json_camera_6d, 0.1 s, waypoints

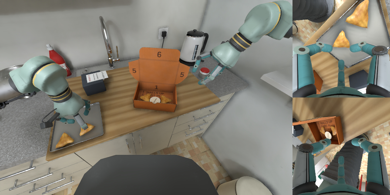R 235 -90 504, -42 54 73, 59 77 -23, 62, tips 0 -39 147, 34 20 147, -34 20 147. L -269 98 493, 0 68 74, -98 16 -14, 48, tips 0 32 133, 28 -16 133, -28 -16 133. Base. Head 0 47. Camera 527, 0 -68 -73
{"right": {"position": [0.235, -0.090, 0.504], "rotation": [0.690, -0.329, 0.645, 0.588, 0.774, -0.234], "gripper": 0.062, "thumb": [0.000, -0.039, 0.147], "index": [0.034, 0.020, 0.147], "middle": [-0.034, 0.020, 0.147]}, "left": {"position": [-0.269, 0.098, 0.493], "rotation": [0.213, 0.718, -0.663, -0.977, 0.158, -0.143], "gripper": 0.048, "thumb": [0.000, 0.032, 0.133], "index": [0.028, -0.016, 0.133], "middle": [-0.028, -0.016, 0.133]}, "base": [0.000, 0.000, 0.000], "head": [0.000, 0.819]}

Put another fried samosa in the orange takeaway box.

{"right": {"position": [0.265, -0.107, 0.503], "rotation": [0.559, -0.409, 0.721, 0.669, 0.737, -0.100], "gripper": 0.062, "thumb": [0.000, -0.039, 0.147], "index": [0.034, 0.020, 0.146], "middle": [-0.034, 0.019, 0.146]}, "left": {"position": [-0.269, 0.097, 0.493], "rotation": [0.213, 0.718, -0.663, -0.977, 0.158, -0.143], "gripper": 0.047, "thumb": [0.000, 0.031, 0.133], "index": [0.027, -0.016, 0.133], "middle": [-0.028, -0.016, 0.133]}, "base": [0.000, 0.000, 0.000], "head": [-0.003, 0.818]}
